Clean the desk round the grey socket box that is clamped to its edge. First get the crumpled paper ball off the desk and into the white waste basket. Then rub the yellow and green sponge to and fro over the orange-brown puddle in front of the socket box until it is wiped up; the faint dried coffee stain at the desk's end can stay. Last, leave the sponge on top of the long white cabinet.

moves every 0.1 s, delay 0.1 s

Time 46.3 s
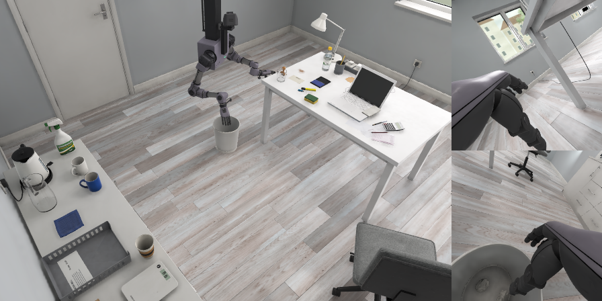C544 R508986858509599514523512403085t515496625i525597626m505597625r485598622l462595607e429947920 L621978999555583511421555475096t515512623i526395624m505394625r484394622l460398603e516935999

R502494492495517493500
R503494492495517493500
R503495492496517493500
R503496493496516493500
R502495493496514494500
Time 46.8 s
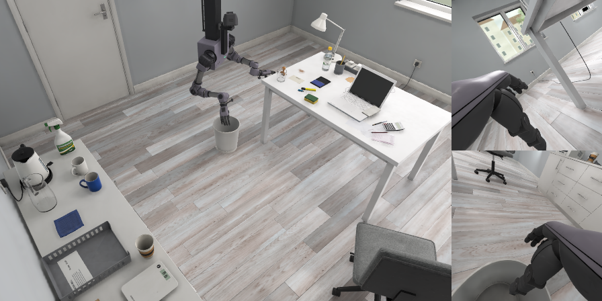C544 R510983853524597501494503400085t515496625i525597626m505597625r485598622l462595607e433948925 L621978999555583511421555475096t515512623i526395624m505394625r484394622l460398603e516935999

R501496495497511496500
R501498496498508497500
hold
hold
hold
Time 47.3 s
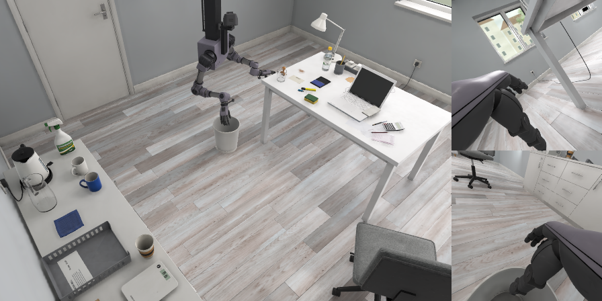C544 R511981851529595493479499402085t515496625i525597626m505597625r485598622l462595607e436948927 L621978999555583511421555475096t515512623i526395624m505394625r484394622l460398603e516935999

R500499500
R500498500 L500498500
R500494500e500494500 L500494500e500494500
R500490500e500489501 L500490500e500489499
R500485500e500484501 L500486500e499485499
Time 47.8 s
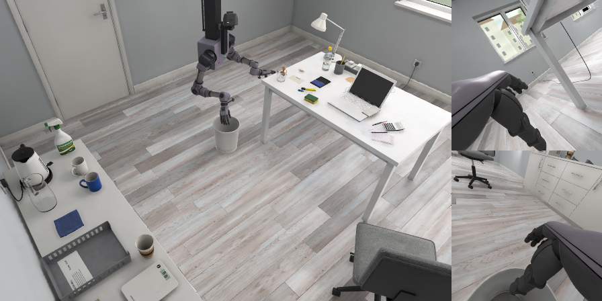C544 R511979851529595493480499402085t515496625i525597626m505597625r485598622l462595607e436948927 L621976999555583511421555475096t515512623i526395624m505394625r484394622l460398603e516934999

R500483500500501500500e500481501 L500483500e500482499
R500479500e500479500 L500478500e500478500
R500474500e501477500 L500474500e502476502
R500473500e501479500 L500473500e502476503
R500474500e501479500 L500474500e502476503
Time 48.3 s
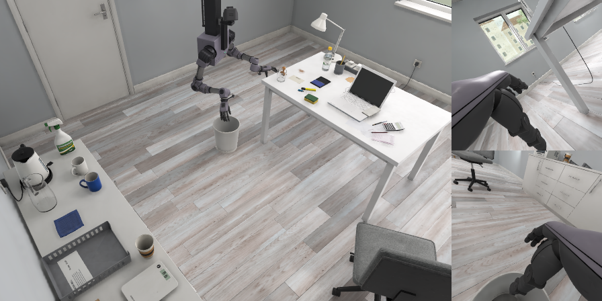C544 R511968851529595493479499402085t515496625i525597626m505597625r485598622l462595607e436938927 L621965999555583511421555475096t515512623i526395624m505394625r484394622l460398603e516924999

R500478500e500479500 L500478500e501478501
R500479500e500479500 L500479500e500479500
R500480500e499479500 L500480500e500480499
R500479500e500479500 L500479500e500479500
R500480500e499478500 L501480500e500479499
